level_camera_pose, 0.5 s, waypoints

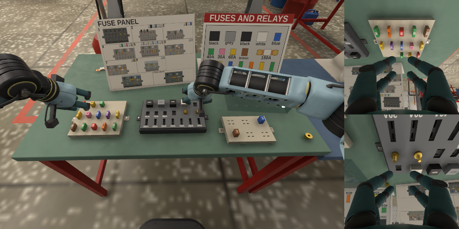R 94 447 437, -2 86 50, -100 -1 -1, 33, tips 19 -25 131, 19 25 131, -19 25 131, -19 -25 131. L -307 382 351, 0 87 50, -100 0 -1, 23, tips 19 20 131, 19 -19 131, -19 -19 131, -19 20 131. Base. Head 0 52. Camera 540, 0 78 62, 100 0 0
R523612359498586550400499499033t500500500i500500500m500500500r500500500 L423595338500587550400500499023t500500500i500500500m500500500r500500500 B500500500 E500500

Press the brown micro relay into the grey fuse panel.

R558613334499587550400500498033r500501500 L423595338500587550400500499024
